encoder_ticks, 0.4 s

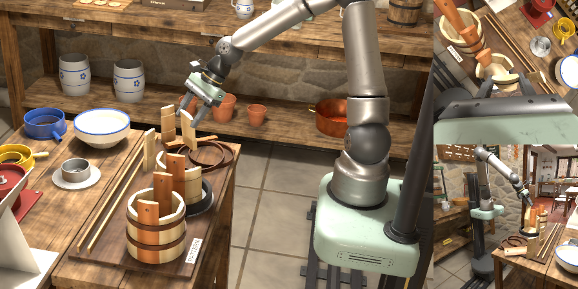R joints 70 24 61 119 8 28 -79, 532 -69 271, 44 30 -85, 80 -57 21, 53. Torso joints 501. Base. Camera 187 1356 1042, 15 -85 -50, -98 -20 4
2848,2316,2741,3397,2137,2368,1145,53,501,0,0,2048

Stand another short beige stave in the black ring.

3002,2492,2805,3497,2199,2275,1045,43,501,0,0,2048
